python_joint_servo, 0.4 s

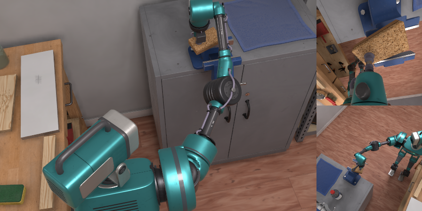R joints 124 41 -52 43 -123 111 -5, 584 -367 1072, 18 -6 -98, -2 -100 5, 0. Torso joints 377. Camera -401 -102 2069, 59 -6 -80, -18 -98 -6
arm.servo_j([2.166, 0.711, -0.901, 0.756, -2.149, 1.937, -0.080])
arm.gripper.move(0.000)
torso.move(0.377)

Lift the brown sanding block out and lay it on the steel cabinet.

arm.servo_j([2.163, 0.636, -0.920, 0.747, -2.120, 1.912, -0.298])
